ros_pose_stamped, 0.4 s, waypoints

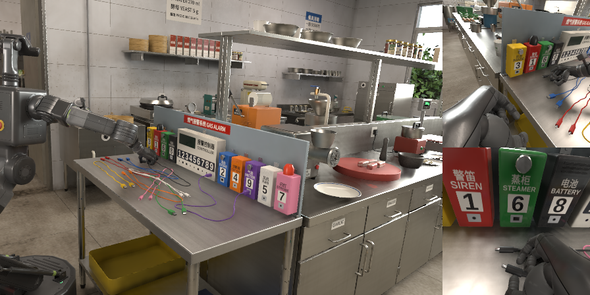R 537 -392 -4, 40 30 -87, 60 -80 0, 10, tips 18 29 106, 18 65 107, 6 43 75, -10 40 66, -21 39 60. L 574 -17 134, -47 -47 -74, -71 70 0, 13, tips 15 -27 124, 15 -66 125, 6 -44 74, -10 -41 66, -21 -39 59. Base. Camera -1091 -1431 526, 92 34 -21, 36 -93 6
right_pose: {position: {x: 0.5371, y: -0.3918, z: -0.0036}, orientation: {x: -0.916, y: -0.306, z: -0.246, w: 0.082}}
right_gripper: {position: 0.0099}
right_thumb: {thumb_x: 0.0178, thumb_y: 0.0292, thumb_z: 0.1060}
right_index: {index_x: 0.0175, index_y: 0.0649, index_z: 0.1073}
right_middle: {middle_x: 0.0062, middle_y: 0.0433, middle_z: 0.0747}
right_ring: {ring_x: -0.0099, ring_y: 0.0402, ring_z: 0.0658}
right_little: {little_x: -0.0215, little_y: 0.0391, little_z: 0.0599}
left_pose: {position: {x: 0.5742, y: -0.0173, z: 0.1343}, orientation: {x: 0.359, y: -0.862, z: 0.137, w: 0.331}}
left_gripper: {position: 0.0130}
left_thumb: {thumb_x: 0.0152, thumb_y: -0.0269, thumb_z: 0.1244}
left_index: {index_x: 0.0153, index_y: -0.0663, index_z: 0.1255}
left_middle: {middle_x: 0.0065, middle_y: -0.0435, middle_z: 0.0738}
left_ring: {ring_x: -0.0097, ring_y: -0.0407, ring_z: 0.0659}
left_little: {little_x: -0.0215, little_y: -0.0390, little_z: 0.0593}
base: {forward: 0.0000, left: 0.0000, turn_left: 0.000}

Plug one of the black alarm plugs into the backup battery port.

right_pose: {position: {x: 0.5362, y: -0.3893, z: -0.0070}, orientation: {x: -0.916, y: -0.306, z: -0.245, w: 0.083}}
right_gripper: {position: 0.0019}
right_thumb: {thumb_x: 0.0178, thumb_y: 0.0342, thumb_z: 0.1070}
right_index: {index_x: 0.0180, index_y: 0.0582, index_z: 0.1078}
right_middle: {middle_x: 0.0061, middle_y: 0.0436, middle_z: 0.0744}
right_ring: {ring_x: -0.0099, ring_y: 0.0402, ring_z: 0.0656}
right_little: {little_x: -0.0210, little_y: 0.0385, little_z: 0.0594}
left_pose: {position: {x: 0.5744, y: -0.0175, z: 0.1343}, orientation: {x: 0.359, y: -0.862, z: 0.136, w: 0.331}}
left_gripper: {position: 0.0133}
left_thumb: {thumb_x: 0.0154, thumb_y: -0.0267, thumb_z: 0.1239}
left_index: {index_x: 0.0153, index_y: -0.0668, index_z: 0.1252}
left_middle: {middle_x: 0.0064, middle_y: -0.0435, middle_z: 0.0739}
left_ring: {ring_x: -0.0097, ring_y: -0.0407, ring_z: 0.0660}
left_little: {little_x: -0.0215, little_y: -0.0390, little_z: 0.0596}
base: {forward: -0.0001, left: -0.0002, turn_left: 0.000}
